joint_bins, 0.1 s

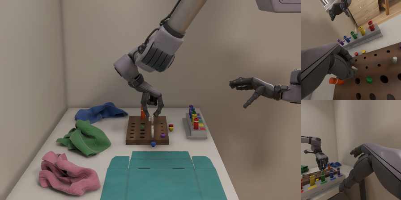R joints 16 -7 59 91 -66 -66, 489 60 132, -6 89 -44, 70 36 62, 96, tips 15 -12 123, 26 105 124, 5 106 125, -16 106 122, -40 102 103. L joints 13 31 70 67 -80 -85, 442 415 63, 0 0 -100, -35 94 0, 20, tips 15 -30 124, 22 -64 126, 5 -64 125, -11 -40 66, -27 -38 59. Torso joints 708. Base. Camera -1129 424 533, 97 0 -25, 0 -100 0

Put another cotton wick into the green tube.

128 128 128 128 128 128 255 128 128 128 128 128 128 128 128 128 128 128 128 128 128 128 128 128 127 128 129 127 26 128 128 128 128 128 128 128 128 128 128 128 128 128 128 128 128 128 128 128
